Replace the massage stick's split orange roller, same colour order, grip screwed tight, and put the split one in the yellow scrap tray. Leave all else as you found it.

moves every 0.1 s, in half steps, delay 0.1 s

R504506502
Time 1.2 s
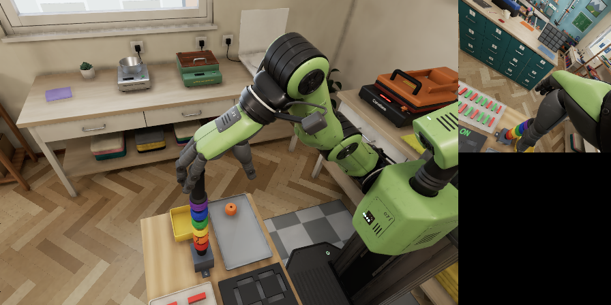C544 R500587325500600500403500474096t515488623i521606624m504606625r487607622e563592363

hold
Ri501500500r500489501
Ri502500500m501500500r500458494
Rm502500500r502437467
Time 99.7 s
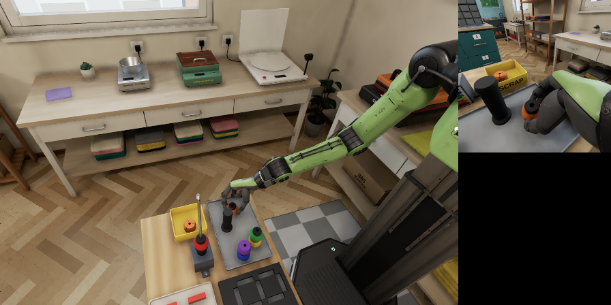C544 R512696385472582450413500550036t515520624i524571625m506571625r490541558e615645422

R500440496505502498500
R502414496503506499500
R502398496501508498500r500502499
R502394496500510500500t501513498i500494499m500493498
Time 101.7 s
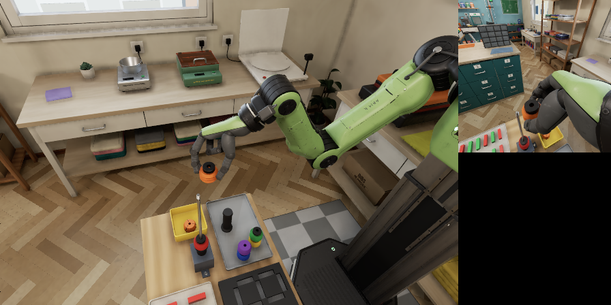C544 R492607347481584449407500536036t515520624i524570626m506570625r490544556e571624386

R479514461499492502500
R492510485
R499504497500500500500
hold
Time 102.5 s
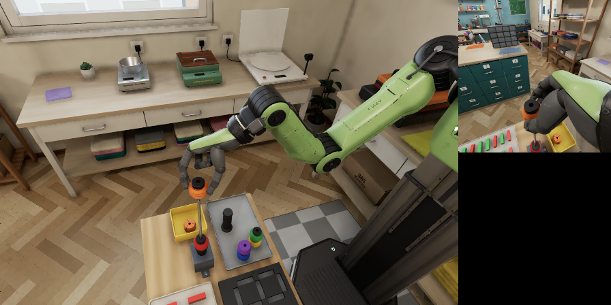C544 R488610340481581445406501534036t515520624i524570626m506570625r490544556e571623381

R501514503497502501500
R500514500
R500514500
R500512500
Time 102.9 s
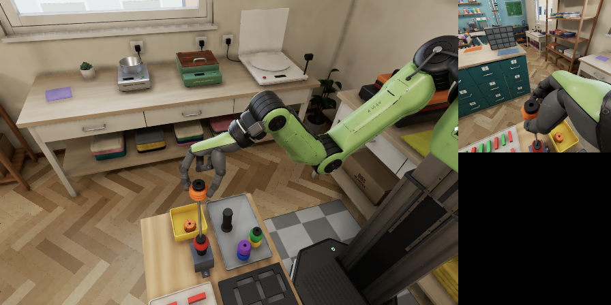C544 R488612340480581444406501535036t515520624i524570626m506571625r490544556e572624382

hold
hold
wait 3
R502500501
R502498501
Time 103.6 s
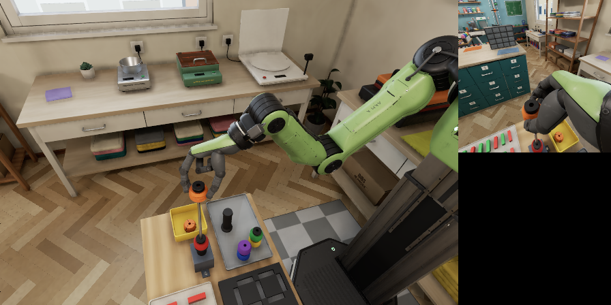C544 R488613340480581444406501535036t515520624i524570626m506571625r490544556e572625382

hold
hold
hold
R502518501
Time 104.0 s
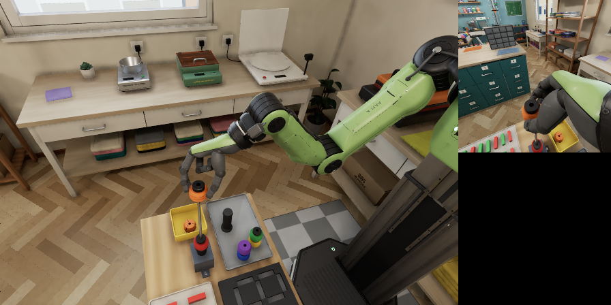C544 R488613340480581444406501535036t515520624i524570626m506571625r490544556e572625382

R500536500
R499546502
R501550503
R502558501
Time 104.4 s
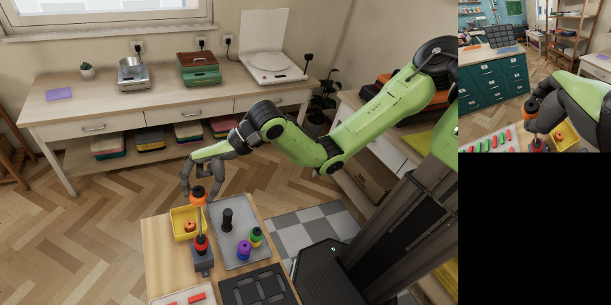C544 R488620341480581444406501535036t516520624i524570626m506570625r490544556e576628383

R502568501
R502574501
R502576501
R502578501
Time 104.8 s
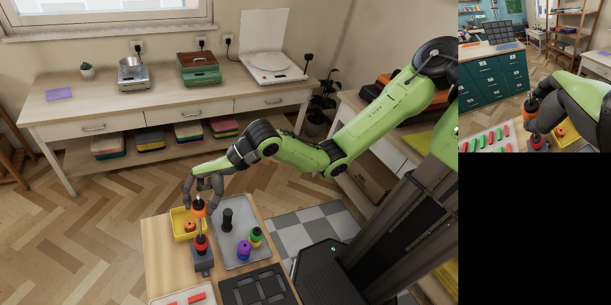C544 R488632340480581444406501535036t516520624i524570626m506570625r490544556e580632385

R502578501
R502576501500498500500
R502576501
R502570501
